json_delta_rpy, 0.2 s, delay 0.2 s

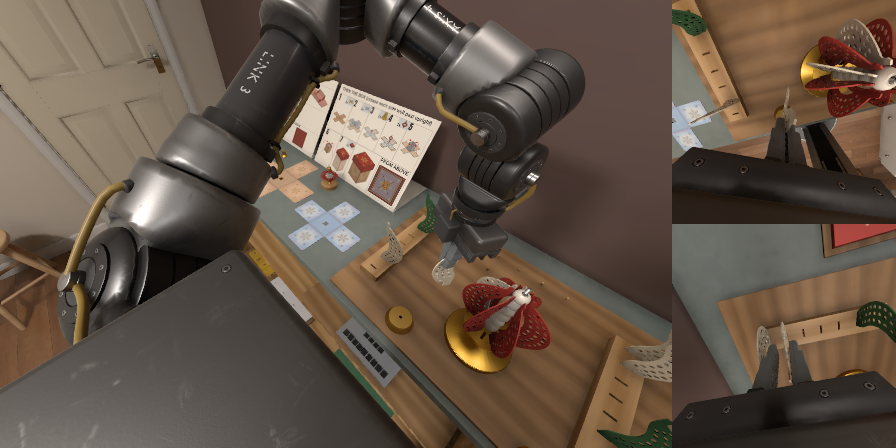R 619 -261 153, 0 0 -100, -100 4 0, 16. L 447 117 207, 1 0 -100, -52 -85 0, 1. Base. Camera 106 58 594, 48 50 -72, 72 -69 0

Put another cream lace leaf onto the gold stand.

{"left": {"position": {"x": 7.7, "y": -32.1, "z": 0.4}, "rotation": {"roll": 0.0, "pitch": -0.1, "yaw": -7.1}, "grip": 0.00}}
